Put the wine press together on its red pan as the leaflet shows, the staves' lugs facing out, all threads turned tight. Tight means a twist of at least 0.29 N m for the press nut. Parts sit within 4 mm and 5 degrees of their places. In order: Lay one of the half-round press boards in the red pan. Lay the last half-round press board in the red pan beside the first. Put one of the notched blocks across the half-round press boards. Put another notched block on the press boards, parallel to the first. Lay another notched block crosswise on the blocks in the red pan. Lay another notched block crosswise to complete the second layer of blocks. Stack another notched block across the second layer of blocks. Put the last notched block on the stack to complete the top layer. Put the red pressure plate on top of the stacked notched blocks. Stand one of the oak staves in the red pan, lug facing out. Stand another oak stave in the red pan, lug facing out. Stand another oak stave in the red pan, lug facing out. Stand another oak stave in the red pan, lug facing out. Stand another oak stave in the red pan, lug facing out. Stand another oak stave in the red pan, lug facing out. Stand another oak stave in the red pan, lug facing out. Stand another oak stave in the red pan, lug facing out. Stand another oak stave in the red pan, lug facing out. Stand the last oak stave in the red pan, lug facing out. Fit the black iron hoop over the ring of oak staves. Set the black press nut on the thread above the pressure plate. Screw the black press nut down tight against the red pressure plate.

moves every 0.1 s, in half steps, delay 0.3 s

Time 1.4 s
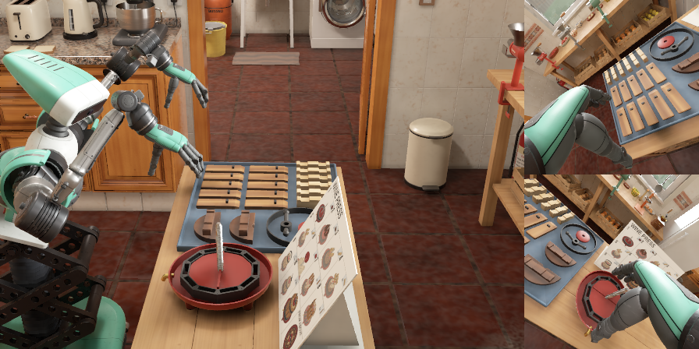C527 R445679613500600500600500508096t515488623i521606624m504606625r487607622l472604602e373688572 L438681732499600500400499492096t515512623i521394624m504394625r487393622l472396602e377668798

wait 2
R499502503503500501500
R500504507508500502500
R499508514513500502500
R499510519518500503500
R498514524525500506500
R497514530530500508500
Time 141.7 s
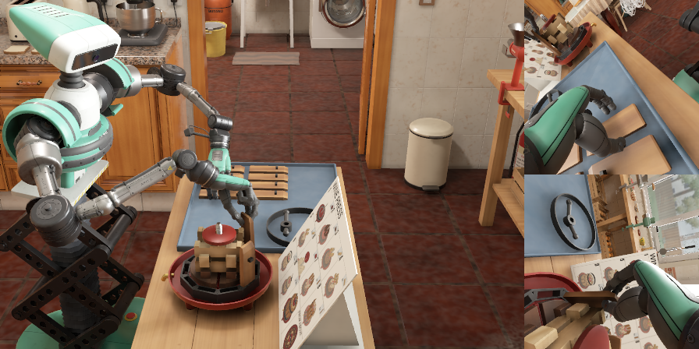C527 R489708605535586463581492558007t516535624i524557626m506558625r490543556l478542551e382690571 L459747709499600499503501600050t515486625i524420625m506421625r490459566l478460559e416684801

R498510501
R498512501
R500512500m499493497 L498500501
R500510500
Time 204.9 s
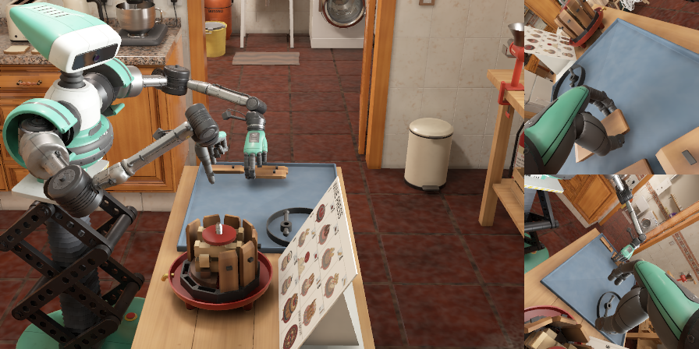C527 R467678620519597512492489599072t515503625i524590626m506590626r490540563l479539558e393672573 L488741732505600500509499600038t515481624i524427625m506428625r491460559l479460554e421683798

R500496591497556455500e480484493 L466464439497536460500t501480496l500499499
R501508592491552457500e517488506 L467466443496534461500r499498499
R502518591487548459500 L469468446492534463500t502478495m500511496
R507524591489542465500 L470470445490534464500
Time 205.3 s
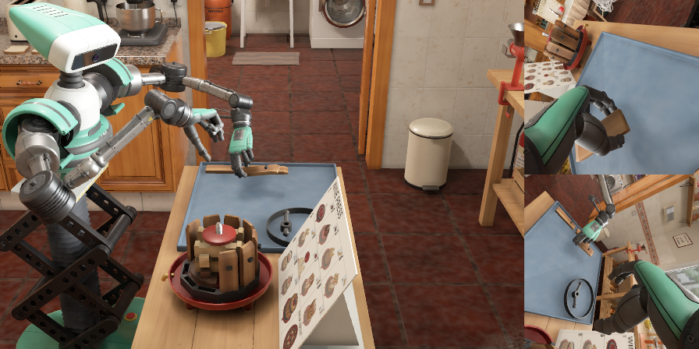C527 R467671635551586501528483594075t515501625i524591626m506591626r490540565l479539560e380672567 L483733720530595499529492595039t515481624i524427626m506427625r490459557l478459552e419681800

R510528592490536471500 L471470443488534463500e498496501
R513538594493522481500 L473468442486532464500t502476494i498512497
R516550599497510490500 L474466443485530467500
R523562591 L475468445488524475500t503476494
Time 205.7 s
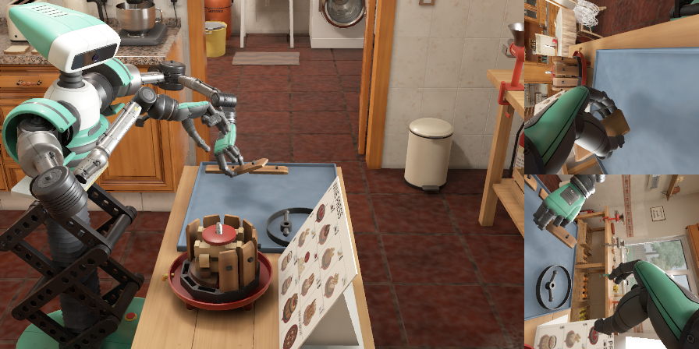C527 R468673652568569474554477581075t515501625i524591626m506591626r490540566l479539560e390671572 L477726707553583485549484586039t515481624i524427626m507428625r490457556l478458551e418680801

R529568578e554528568 L481468451492518482500t503475493i499513497m499512496
R531560549499500498500e530522543 L489474462t503474493
R527544522 L496478473498504497500
R515524503 L498488485
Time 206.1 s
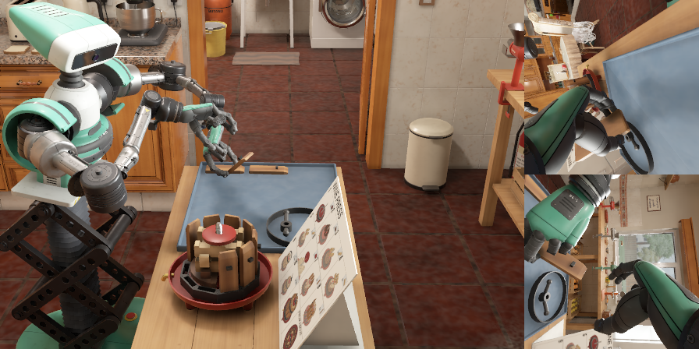C527 R472683671570563465560475576075t515502625i524591626m506591626r490540566l479539560e409677588 L473719695566567466561478576038t515481624i523428625m507428625r490457556l478458551e418680800

R506508499
hold
hold
hold
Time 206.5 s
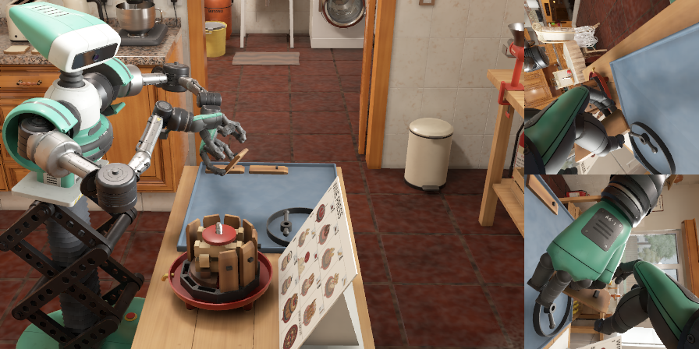C527 R477692678570562465560475576075t515502625i524591626m506591626r490540566l479539560e413681594 L472714688567564462564477574038t515481624i524428625m506428625r490457556l478458551e421680798

R513512495497498502500i500499500m500499500
R525524488494498501500t500506500i500494500m500493500 Lt502475494
R527524487t500510500i500489500m500488500
R517516490t500510500i500489500m500488500
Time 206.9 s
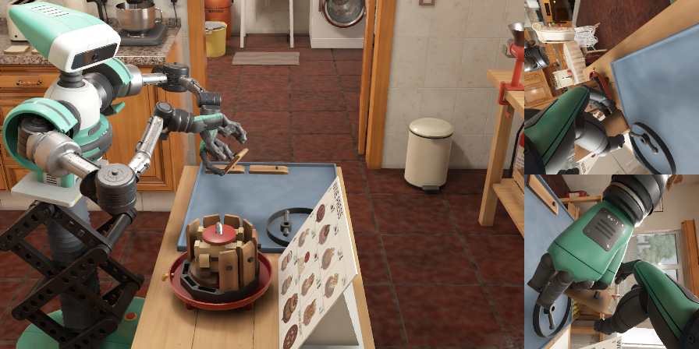C527 R477692678570562465560474576075t515502625i524591626m506591626r490540566l479539560e413681594 L472714688567564462564477574038t515481624i524428625m506428625r490457556l478458551e421681798

R509506495t500510500i500489500m500488500
Rt500509500i500488500
Rt500509500i500494500m500494500 Lt502476494i499512497m499511497
Rt500501500i500499500m500499500
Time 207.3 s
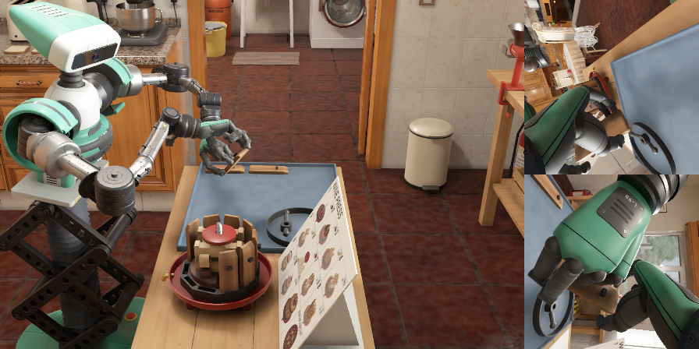C527 R482697676570561464560477577056t515510625i524581626m506580626r490540566l479539560e412682593 L472714688567564462564477574038t515481624i524428625m506428625r490457556l478458551e421681798

Rt501510498i499494498m500494498r500500499l500500499 L500498500
Rt502523494i498487496m499488495r500500497l501500497
Rt502532491i498483496m499484494
Ri498484496r500500497l501500497
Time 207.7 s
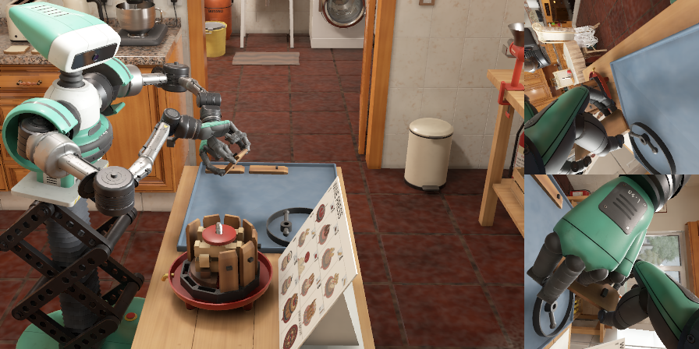C527 R482697676570561464560477577042t515517625i524574626m506573626r490540566l479539560e412682593 L472714688567564462564477574038t515481624i524428625m506428625r490457556l478458551e421681798

Rt503533490i498481495m500482494r500500497l501500497
Rt503532490
Rt503531491i499482496m500483495r500500497l500500498
Rt502529492i499484496m499485495l500500498
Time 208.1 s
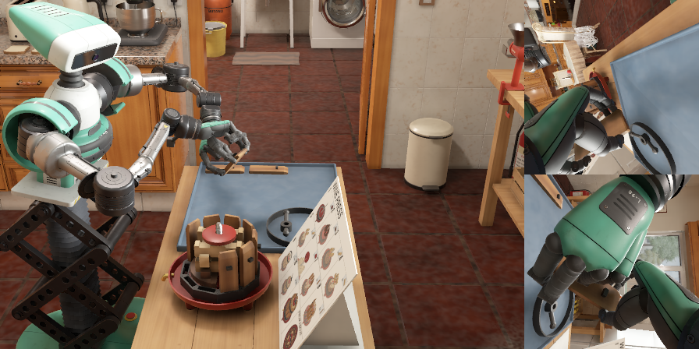C527 R482697676570561464560477577038t515519624i523572625m506572625r490540562l479539556e412682593 L472714688567564462564477574038t514481624i524428625m506428625r490457556l478458551e421680798

Rt502525494i499486497m499487496r499501497 Lt503482496i499509498m500509497
Rt501522494i498487497m499488496l500501498 Lt501494499i499503499m500503499
Rt501520496i498488498m500489497 L498498501t500501500i500499500m500499500
Rt501519496i499489498m500490497r500501499l500501499 Lt500501500i500499500
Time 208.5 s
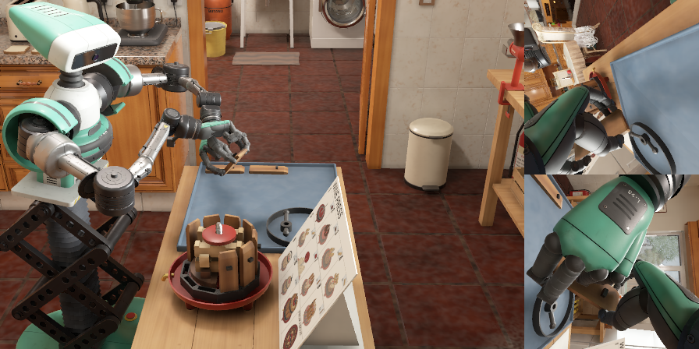C527 R482697676570561464560477577038t515518624i524571625m506571625r490540558l479539553e412682593 L472714688567564462564477574039t515481624i524427625m506427625r490457556l478458551e421680798

Rr500502499l500501499 L498498501t500502500i500498500m500498500
Rt501519496 L498498501t500502500i500498500m500498500
L495494503t500505500i500495500m500495500r500501501l500501501
Rt501520496r500501499l500501499 L487486510t500503500r501503503
R499496498t501521496m500489497 L479480519i500498500r500502506l501502505
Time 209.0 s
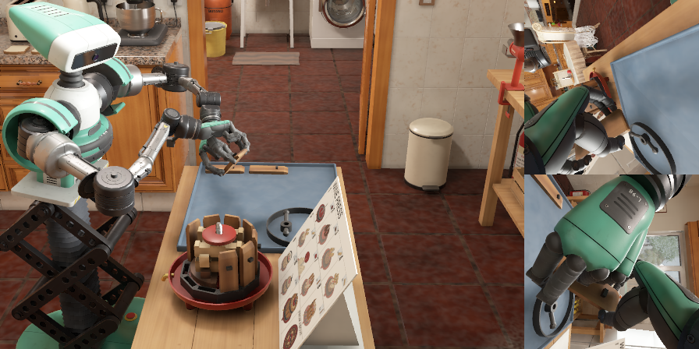C527 R482697676570561464560477577039t515517624i524571626m506571625r490542556l478541551e412682593 L471714689567564462564477574044t515483624i524425625m506425626r490457556l478458551e421680798

R499482494501498497500 L484482540502496503500l501501503
R495466484502496492500 L494490561505492509500t501499500r500500503l501502504
R494450457503488482500 L517510585509480520500r500500502l501502503
R490440427504480472500 L540526600515468533500r500500502
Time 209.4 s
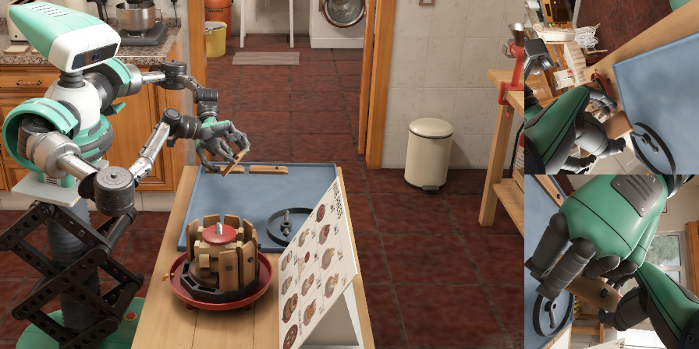C527 R482696675570561464559477577039t515517624i524571626m507571625r490543555l478542550e412682593 L468711691567564462564477574051t514487624i524421625m506420626r490460560l478460554e419679800

R483444399499466463500e365478389 L556538604516460544500r500500502l500500502
R475454382494454457500 L565544603514454552500r500500502
R468466378481450456500 L570552603512450556500r500500502e512500493
R465474384472450456500 L571554605507450556500l500499501
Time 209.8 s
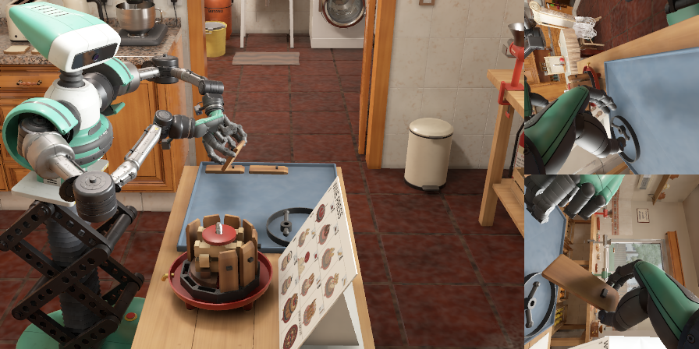C527 R481685666582551474547467582039t515517624i524571626m507571626r490543555l478542550e403680582 L473714710560577478554482582050t515486624i524421625m506420626r490460563l479462558e412676806

R466484395468452461500t502520496m499490497 L569554599503454552500
R469492400465456467500 L564554590499458549500
R469496400466454469500 L561556585498464540500
R467492392467448468500 L559560581498470532500
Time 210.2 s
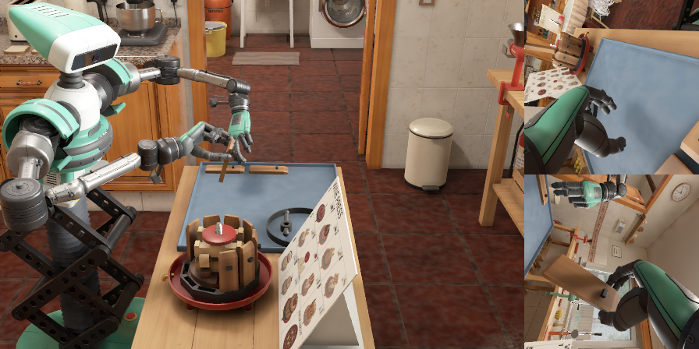C527 R476677643598520501505471595039t515517624i524571626m507571626r490543555l478542550e368675564 L485726733529596498528493596050t515486624i524421625m506420626r490460566l479461559e413676805

R463494385471444466500 L547556565498480520500
R460498384477440465500 L531544542499490510500
R458502385487442466500 L517526520
R459506387497446467500 L506512506
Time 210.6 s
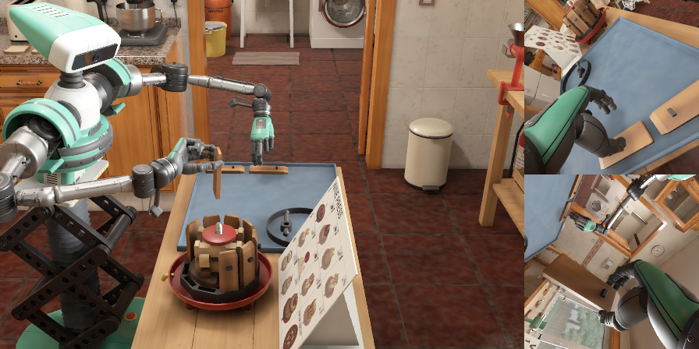C527 R469675623595500533467496594039t515517624i524571626m507571626r490543555l478542550e352670562 L496738751502600499505501600050t515486624i524421625m506420626r490460566l478461559e420681799

R459510394499460475500
R457514402497476483500
R452516405489496497500 L498500501
R446524404482514513500
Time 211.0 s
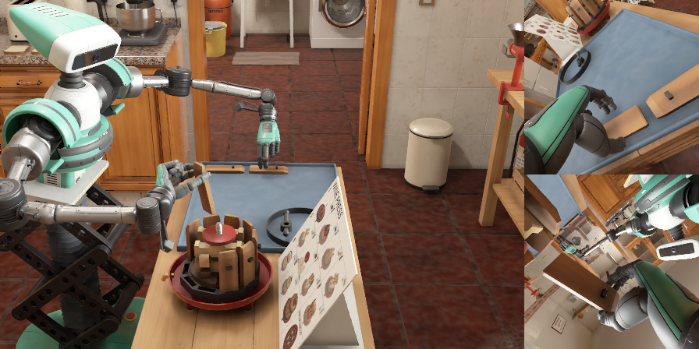C527 R460674600573483567435515575039t515517624i524571626m507571626r490543555l478542550e358674563 L499742754499600498503502600050t515486624i524421625m506420626r490460566l478461559e423683795

R446538409481522523500
R451554420486522527500
R472572444496518525500
R498584473506510522500
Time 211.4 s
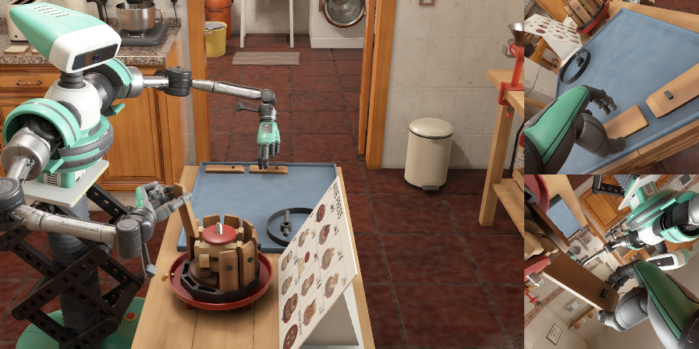C527 R450679580573490567435521573039t516517624i524571626m507571626r490543555l478542550e357674562 L499743754500600499503501600050t515486624i524421625m506420626r490460566l478461559e423683795

R522586501514504515500
R534578519518502510500
R532560523516500504500
R524540518513500502500
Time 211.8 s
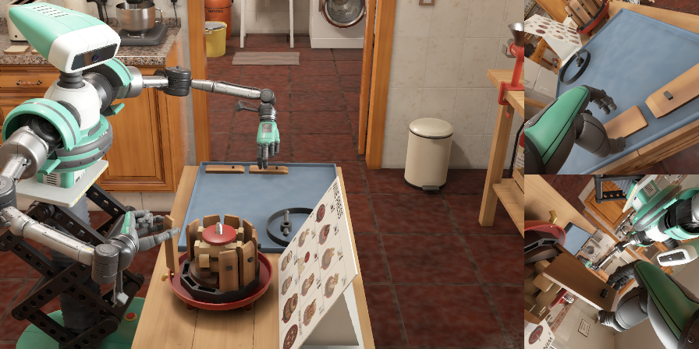C527 R447695570580504560440511579039t516517624i524571626m507571626r490543555l478542550e353672562 L498743755500600499503501600050t515486624i524421625m506420626r490460566l478461559e423683795

R513518511
R505506504
R501500502
hold
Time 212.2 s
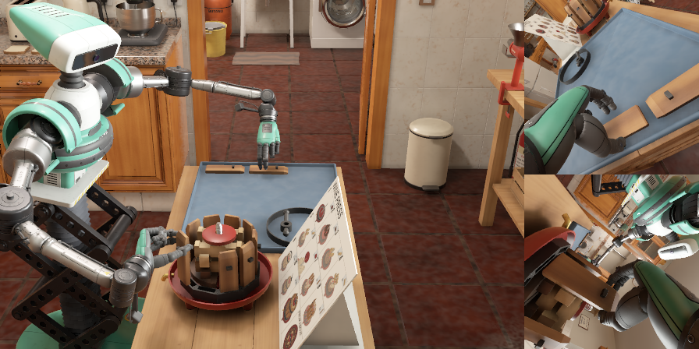C527 R453706574580500560440500580039t516517624i524571626m507571626r490543555l478542550e360680563 L499743754500600499503501600050t515486624i524421625m506420626r490460566l478461559e423683795

hold
R501500502502500499500 L499502498500502500500
R503502505502500496500 L499504498501504502500
R505502509 L501506497501504502500
R506502510501498495500 L501506497
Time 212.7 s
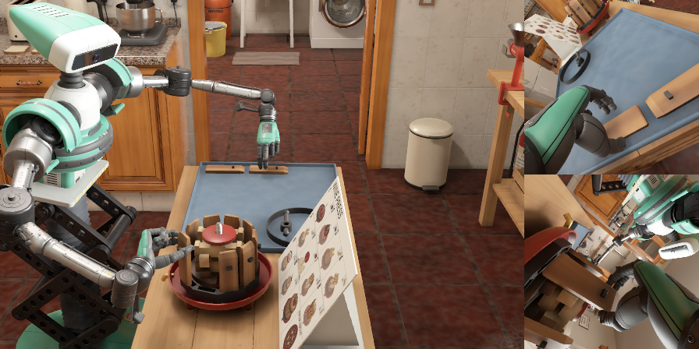C527 R453706575580500560440500580039t516517624i524571626m507571626r490543555l478542550e360681564 L499743754500600499503501600050t515486624i524421625m506420626r490460566l478461559e423683795

R505502509501498495500 L500508500
R503506505 L498510501
R501506502 L500510500
R500508500 L500510500
